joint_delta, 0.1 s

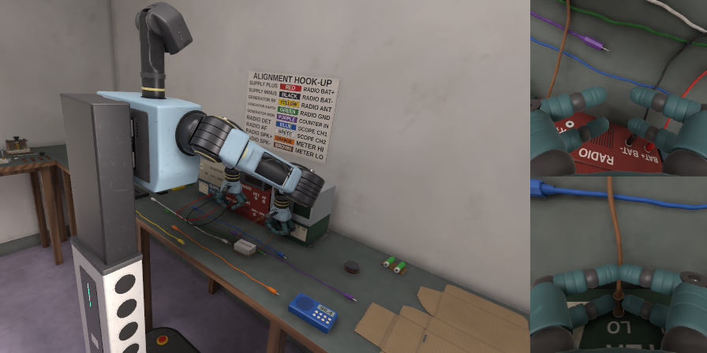R joints 56 44 -85 90 63 -70 -40, 471 -206 804, 4 0 -100, 1 100 0, 0, tips 19 -5 107, 19 6 107, -19 10 107, -19 -10 107. L joints 62 19 -88 95 63 -85 12, 400 5 863, 0 0 -100, -42 91 0, 20, tips 19 18 109, 19 -18 109, -19 -18 109, -19 17 109. Torso joints 760. Base. Camera -402 -761 1403, 76 57 -32, 62 -78 10

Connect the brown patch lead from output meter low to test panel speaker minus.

R500499500499502498499500t500500498i500496495m500494495r500505495 L500500500501500500500499t500500500i500500500m500500500r500500500 B500500500
